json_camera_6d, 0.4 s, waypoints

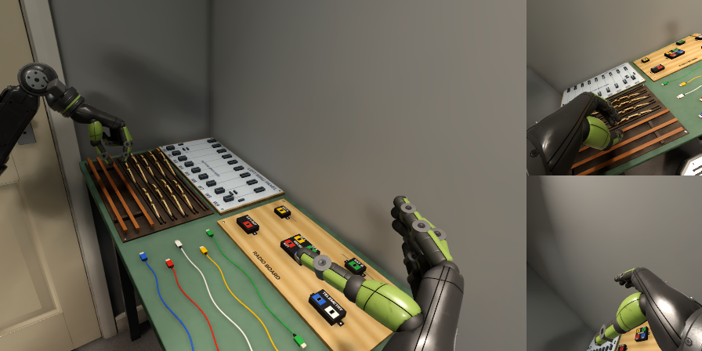R 94 57 320, -44 -53 72, 89 -36 27, 96, tips 15 -12 123, 21 106 124, 4 106 125, -13 107 122, -28 104 102. L -352 -40 771, 12 95 27, -81 25 -53, 13, tips 15 -33 124, 24 -61 125, 6 -61 125, -10 -40 66, -21 -39 60. Base. Camera 484, 9 -87 -49
{"right": {"position": [0.094, 0.057, 0.320], "rotation": [-0.119, -0.765, -0.633, 0.890, -0.365, 0.273], "gripper": 0.096, "thumb": [0.015, -0.012, 0.123], "index": [0.021, 0.106, 0.124], "middle": [0.004, 0.106, 0.125], "ring": [-0.013, 0.107, 0.122], "little": [-0.028, 0.104, 0.102]}, "left": {"position": [-0.352, -0.040, 0.771], "rotation": [0.579, 0.158, -0.800, -0.807, 0.251, -0.534], "gripper": 0.013, "thumb": [0.015, -0.033, 0.124], "index": [0.024, -0.061, 0.125], "middle": [0.006, -0.061, 0.125], "ring": [-0.010, -0.040, 0.066], "little": [-0.021, -0.039, 0.060]}, "base": [0.000, 0.000, 0.000]}

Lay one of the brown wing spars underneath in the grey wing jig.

{"right": {"position": [0.093, 0.057, 0.319], "rotation": [-0.120, -0.765, -0.633, 0.890, -0.365, 0.272], "gripper": 0.096, "thumb": [0.015, -0.012, 0.123], "index": [0.021, 0.106, 0.124], "middle": [0.004, 0.106, 0.125], "ring": [-0.013, 0.107, 0.122], "little": [-0.028, 0.104, 0.102]}, "left": {"position": [-0.397, 0.026, 0.812], "rotation": [0.584, 0.426, -0.691, -0.810, 0.253, -0.529], "gripper": 0.013, "thumb": [0.015, -0.033, 0.124], "index": [0.024, -0.061, 0.125], "middle": [0.006, -0.061, 0.125], "ring": [-0.010, -0.040, 0.066], "little": [-0.021, -0.039, 0.060]}, "base": [0.000, 0.000, 0.000]}
